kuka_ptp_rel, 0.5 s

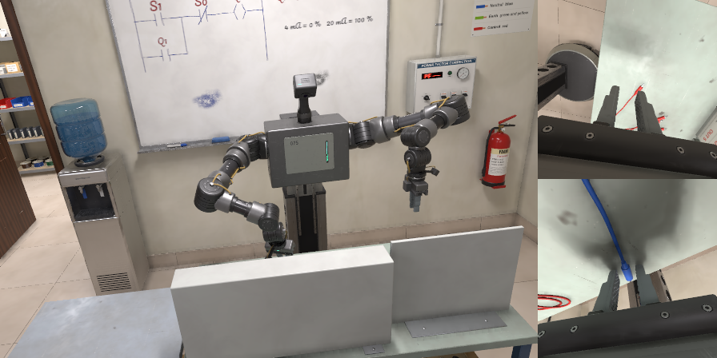R joints 83 30 -113 110 -61 14 13, 349 -163 18, -44 20 -88, -41 -91 0, 25. L joints 126 55 -123 131 -75 13 72, 400 360 212, 0 0 -100, 100 0 0, 24. Torso joints 737. Base. Camera 1724 -261 960, -92 4 -39, 8 99 -9

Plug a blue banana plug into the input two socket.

R: PTP_REL {A1 -0.15, A2 -0.12, A3 -0.09, A4 -0.26, A5 0.08, A6 -0.03, A7 -0.14}
R: GRIP(0.0)
L: PTP_REL {A1 0.06, A2 0.00, A3 0.01, A4 -0.02, A5 -0.03, A6 0.07, A7 -0.02}
